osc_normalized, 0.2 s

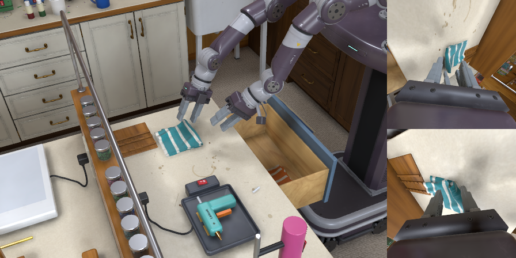R 713 -52 845, 46 10 -88, -89 -1 -46, 44. L 643 71 885, 70 -21 -68, 69 0 72, 41. Base. Camera 1083 1066 1780, -25 -72 -64, -93 37 -4

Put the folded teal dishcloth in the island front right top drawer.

[0.017, 0.000, -0.055, 0.000, 0.000, 0.000, 0.06, 0.000, 0.000, 0.000, 0.000, 0.000, 0.000, 0.12, 0.000, 0.000, 0.000]
